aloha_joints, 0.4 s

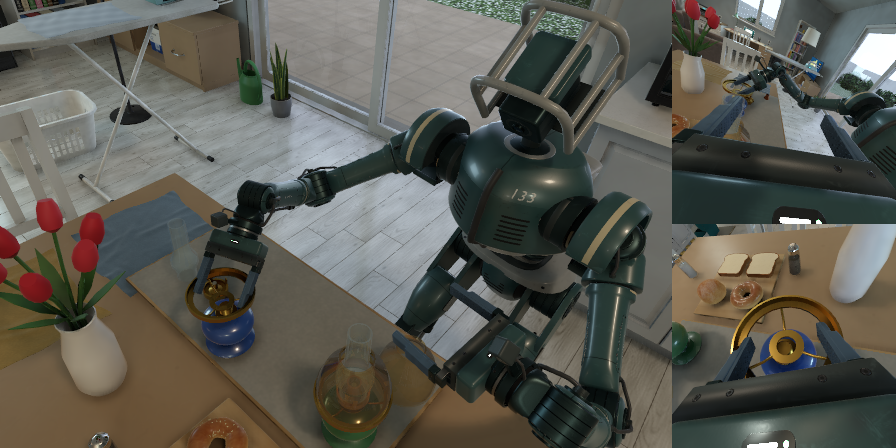R joints 47 39 -25 94 -123 69 -3, 632 -238 148, 70 38 -61, 49 -87 1, 87. L joints 52 27 -7 90 -64 89 -31, 485 139 331, -3 -100 -7, -98 2 17, 110. Torso joints 262. Base. Camera 901 379 880, -52 -56 -64, -76 65 4
[0.908, 0.471, -0.116, 1.565, -1.117, 1.546, -0.544, 1.00, 0.820, 0.676, -0.443, 1.637, -2.153, 1.196, -0.058, 0.79, 0.262, 0.000, 0.000, 0.000]

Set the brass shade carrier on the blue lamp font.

[0.908, 0.471, -0.116, 1.565, -1.117, 1.546, -0.544, 1.00, 0.792, 0.675, -0.443, 1.660, -2.165, 1.170, -0.052, 0.83, 0.262, 0.000, 0.000, 0.000]
